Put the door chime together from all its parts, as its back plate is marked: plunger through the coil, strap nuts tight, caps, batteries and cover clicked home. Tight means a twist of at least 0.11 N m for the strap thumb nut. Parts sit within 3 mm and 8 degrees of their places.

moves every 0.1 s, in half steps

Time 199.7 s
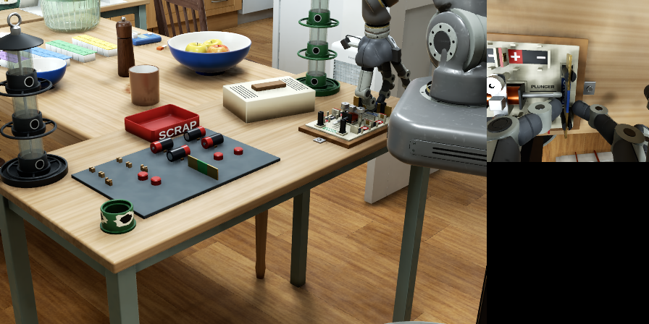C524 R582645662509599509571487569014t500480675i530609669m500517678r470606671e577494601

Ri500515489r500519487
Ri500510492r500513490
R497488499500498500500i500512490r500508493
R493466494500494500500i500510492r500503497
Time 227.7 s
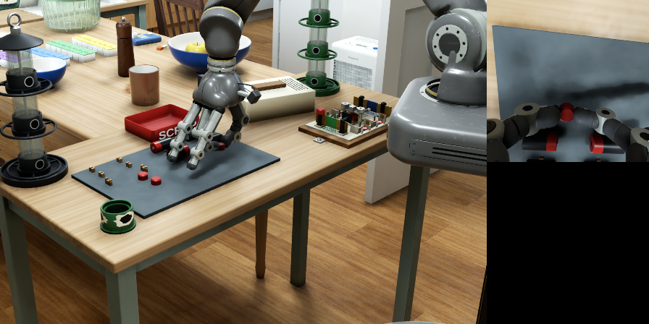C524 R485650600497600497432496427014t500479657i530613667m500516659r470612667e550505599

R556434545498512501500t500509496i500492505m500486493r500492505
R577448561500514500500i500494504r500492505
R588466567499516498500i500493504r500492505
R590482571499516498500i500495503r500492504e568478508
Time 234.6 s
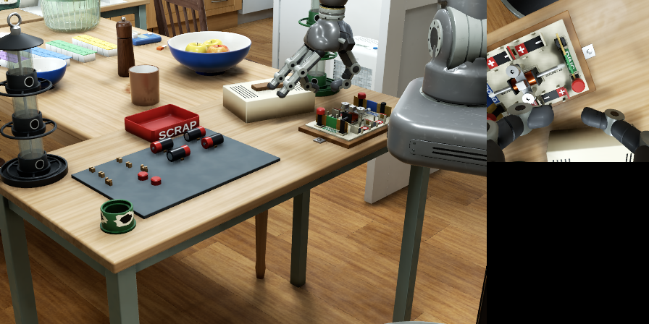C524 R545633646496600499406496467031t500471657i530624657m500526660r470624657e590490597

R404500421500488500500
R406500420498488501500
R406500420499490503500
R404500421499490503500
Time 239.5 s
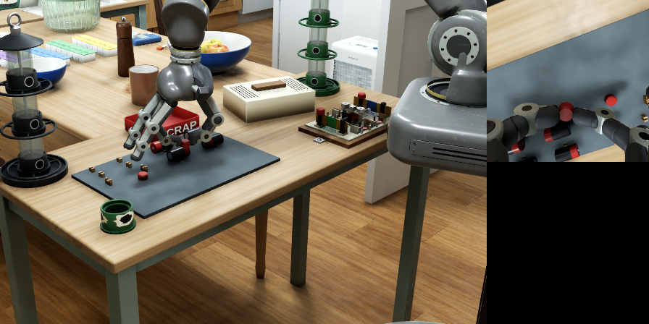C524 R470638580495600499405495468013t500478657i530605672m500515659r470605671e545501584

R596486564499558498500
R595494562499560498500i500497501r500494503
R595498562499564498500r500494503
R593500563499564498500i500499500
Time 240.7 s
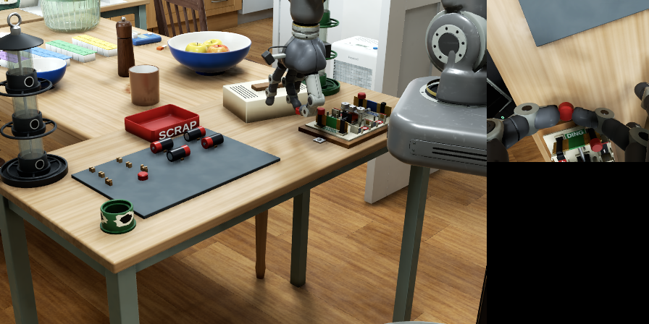C524 R533636622498600504466496594013t500478657i530594676m500515660r470594676e575486580

R593500563500566500500
R593500563501564497500
R593500563501562497500
R594500564501560497500
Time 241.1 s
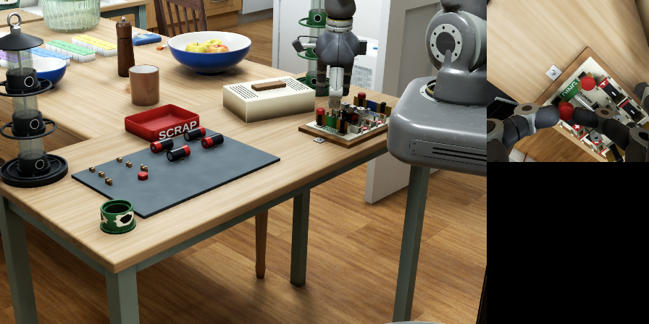C524 R551636634500600504510496599013t500478657i530594676m500515660r470594676e579486583

R597500565501558497500
R596500564502554499500
R594500564502550499500
R586510557499544498500e516516543
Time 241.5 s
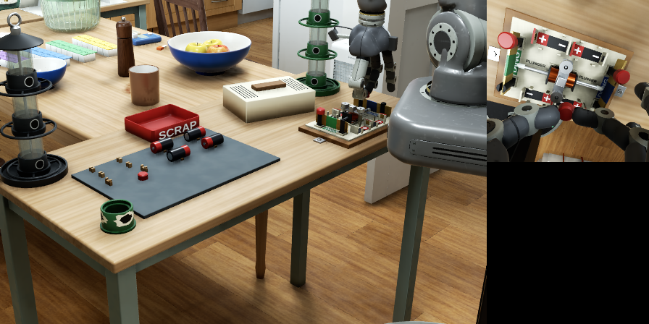C524 R576636651502600504556496583013t500478657i530594676m500515660r470594676e582488590

R571520549499534498500
R546528532502522499500
R523530516502512499500
R507518506502506499500
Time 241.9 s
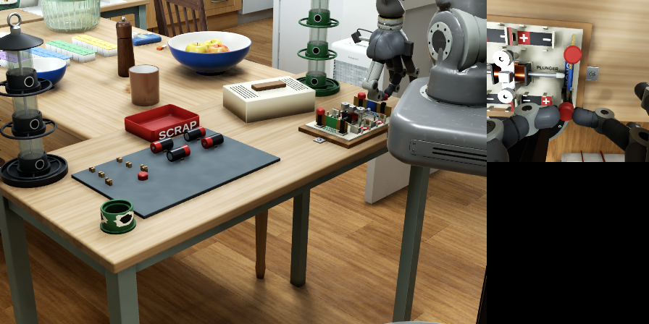C524 R587642658503600502571497570013t500478657i530594676m500515660r470594676e584492599

R501506502
hold
hold
R502502499
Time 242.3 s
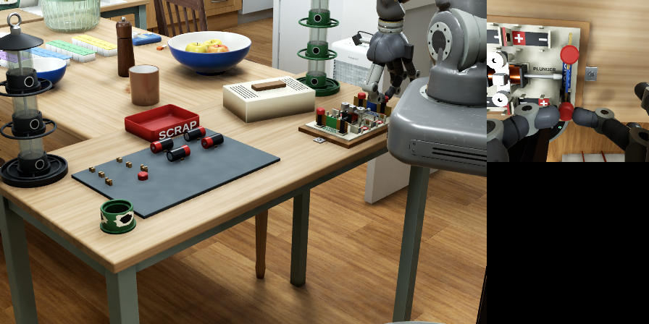C524 R587642658503600503572496569013t500478657i530594676m500515660r470594676e584492600

R504504498
R502506499
R500508500
R500508500
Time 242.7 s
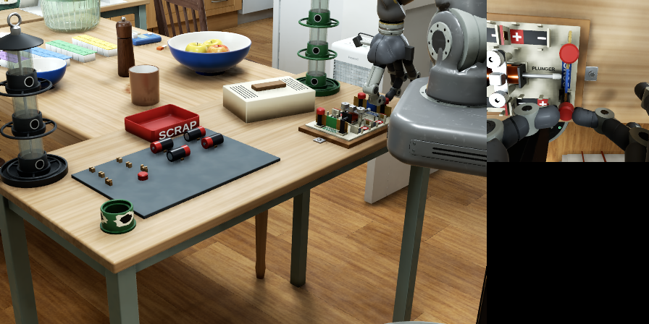C524 R587644658503600503572496569013t500478657i530594676m500515660r470594676e584493601

R500506500
hold
hold
hold
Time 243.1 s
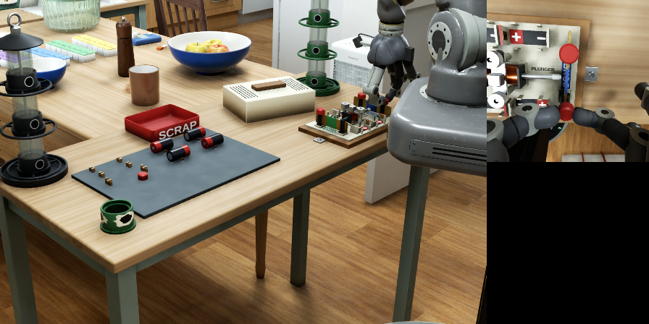C524 R587644658503600503572496569013t500479657i530594676m500515660r470594676e584493601

R500496500
R499488503
R499490503
hold
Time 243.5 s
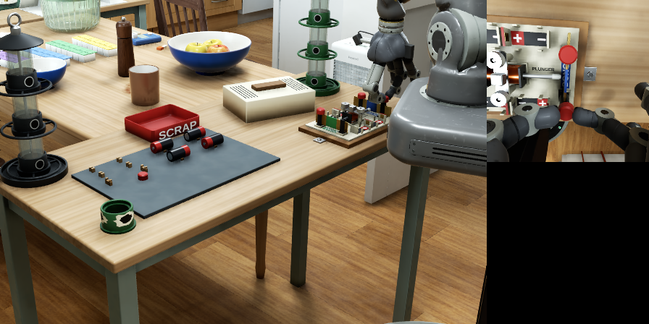C524 R587642659503600503572496569013t500479657i530594676m500515660r470594676e584492600

hold
R500502500
R501504497
R501506497
R500508500
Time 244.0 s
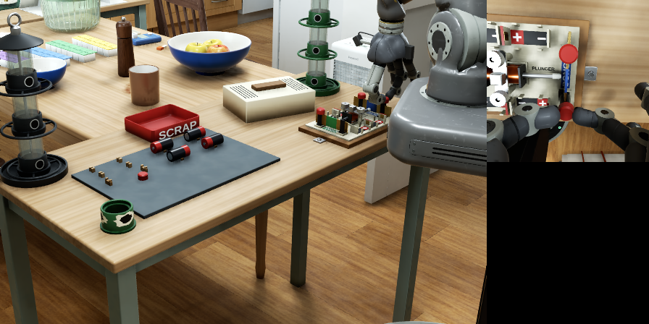C524 R587643658503600503572496569013t500479657i530594676m500515660r470594676e584493600

R500508500
R500506500
hold
hold
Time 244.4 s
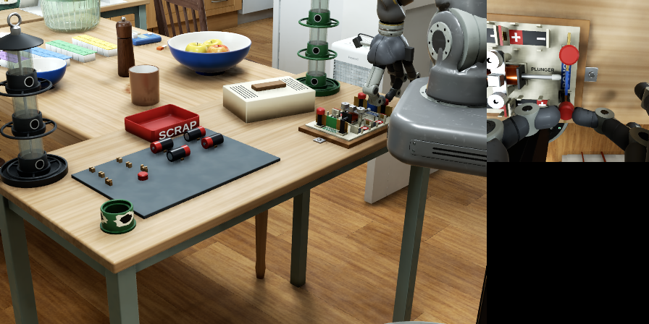C524 R587644659503600503572496569013t500479657i530594676m500515660r470594676e584493601

hold
hold
hold
Ri500501500r500501500
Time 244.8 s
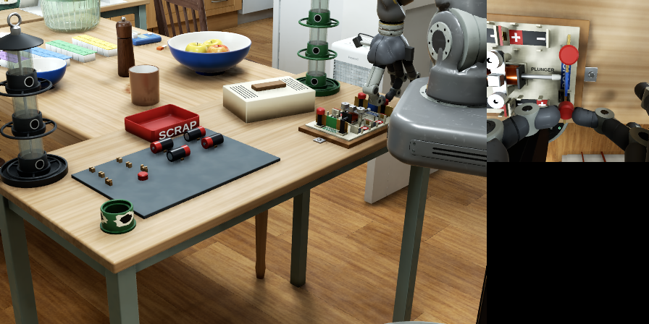C524 R587644659503600503572496569013t500479657i530594676m500515660r470594676e584493601

hold
hold
hold
hold
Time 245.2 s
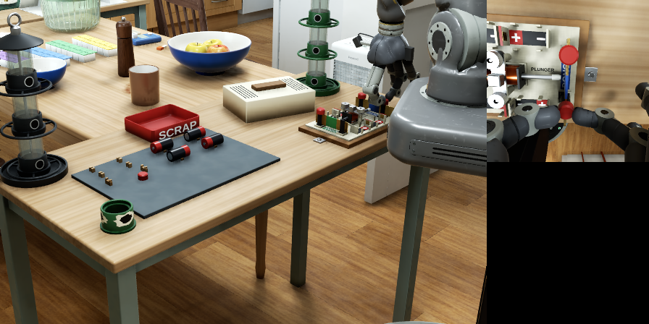C524 R587644659503600503572496569013t500479657i530595676m500515659r470595676e584493601

R500506500t500510496i500502500m500486493r500501499
R500510500i500505498m500485493r500505497
R501514497i500507497r500507496
R501518497t500511495i500507496r500508496
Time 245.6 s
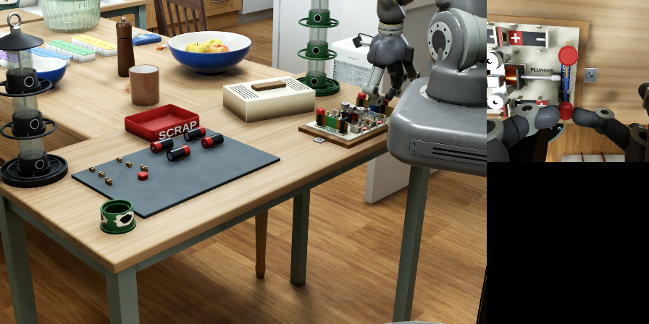C524 R587644659503600504572495569013t500478657i530600674m500515659r470599674e584493601

R501522497m500484492
R501524497i500503498m500484493r500504498
R501524497
hold
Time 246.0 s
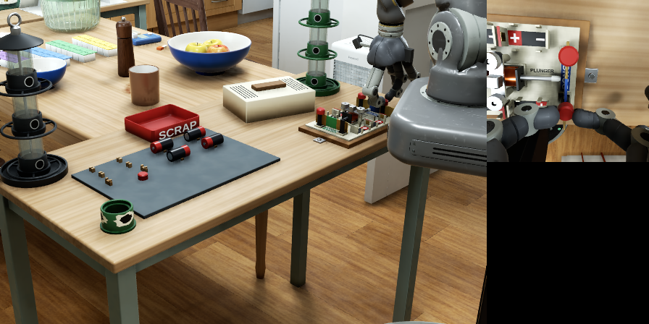C524 R587645659503600504572495569014t500478656i530605671m500515656r470605671e584493602

R501514497t500512495m500482493
R501508497
R501508497t500513494i500499500m500481492r500499501
hold
Rt500514494i500499501m500480491r500498501
hold
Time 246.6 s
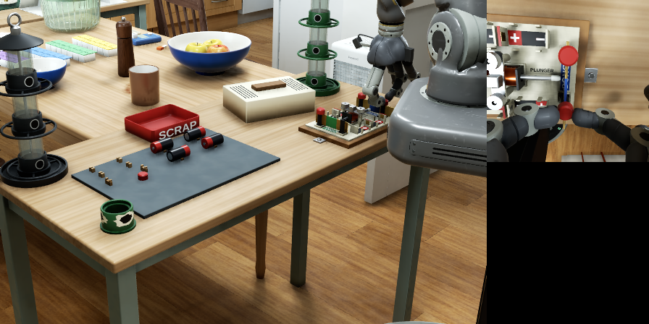C524 R587644659503600504572496569013t500478657i530604671m500515657r470605672e584493602

Rt500515493i500498501m500478490r500497501
R501506497
R501504497t500516492i500497501m500477488r500498501
R501504497
Rt500517491i500498501m500476486r500498501
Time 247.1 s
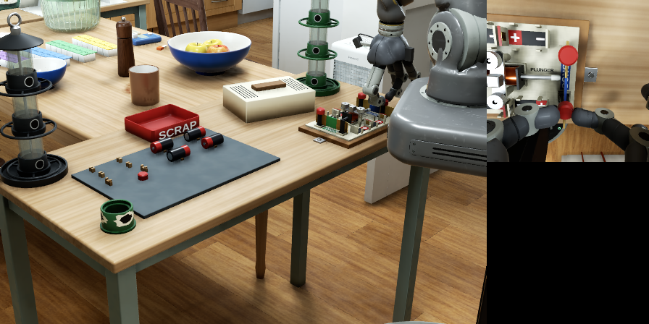C524 R587644659503600503572496569013t500478658i530601673m500515658r470601673e584493601

hold
R499504498t500518490i500498502m500475485r500497502
R500500500i500497502m500474484
hold
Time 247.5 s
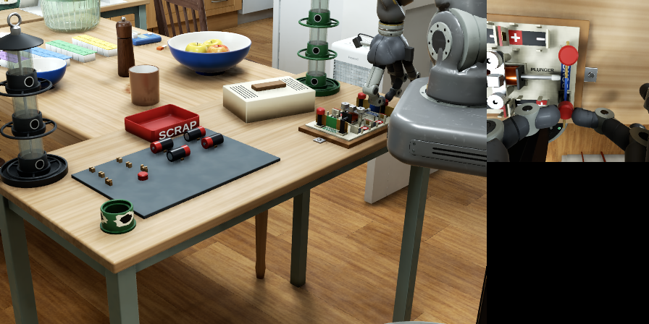C524 R587644659503600503572496569013t500479658i530600674m500515658r470599674e584493601

Rt500519489i500497501m500472482r500497501
hold
R500500500
hold
Ri500499501r500499501
hold
Rt500518489m500473482
Rt500509495m500486493
Rt500499500i500501499m500499500r500501499
Rt500498500m500501500r500501499
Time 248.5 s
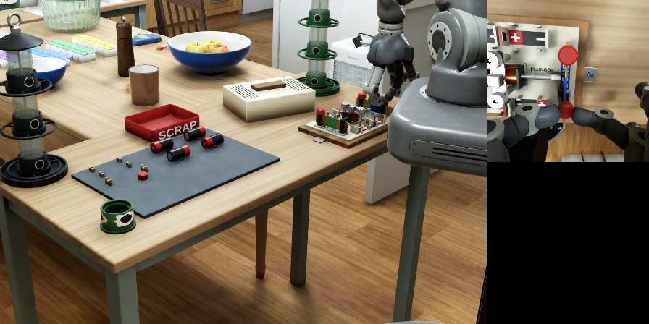C524 R587644659503600503572496569013t500478658i530595676m500514659r470595676e584493601

Rt500497500m500503500
Rt500496500m500504500
Rt500492500i500510495m500510501r500510495
Ri500519489r500519489
